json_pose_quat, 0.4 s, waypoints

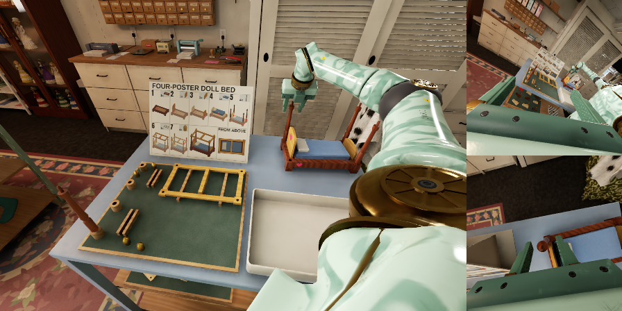R 427 -732 199, 23 -30 -93, -81 -59 -1, 46. L 353 404 368, 49 -86 -14, -78 -51 36, 110. Base. Head -48 40. Camera 130 -63 545, 51 -57 -64, -74 -67 0
{"right": {"position": [0.427, -0.732, 0.199], "rotation": [0.084, 0.875, -0.444, 0.174], "gripper": 0.046}, "left": {"position": [0.353, 0.404, 0.368], "rotation": [0.427, 0.711, -0.252, 0.499], "gripper": 0.110}, "base": [0.000, 0.000, 0.000], "head": [-0.838, 0.697]}

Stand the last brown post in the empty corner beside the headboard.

{"right": {"position": [0.427, -0.729, 0.220]}, "left": {"position": [0.353, 0.405, 0.369]}}
